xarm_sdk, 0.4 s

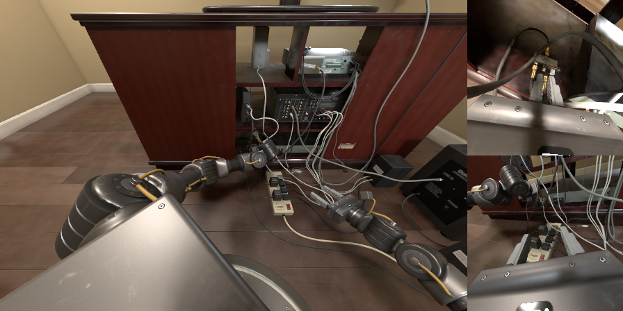R 613 73 96, 32 92 -24, 94 -33 0, 60. L 709 465 42, 47 64 -61, 86 -49 15, 10. Head 45 41. Camera 110 59 616, 53 53 -66, 70 -71 0
right.set_servo_cartesian([613.4, 72.9, 96.5, 179.4, -76.0, 71.4])
right.set_gripper_position(461)
left.set_servo_cartesian([708.7, 464.9, 42.2, 166.5, -51.4, 70.6])
left.set_gripper_position(78)
head.move(44.7, 41.3)

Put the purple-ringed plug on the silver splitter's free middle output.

left.set_servo_cartesian([715.6, 476.8, 21.4, 166.5, -51.3, 70.7])
left.set_gripper_position(3)
head.move(44.8, 41.3)
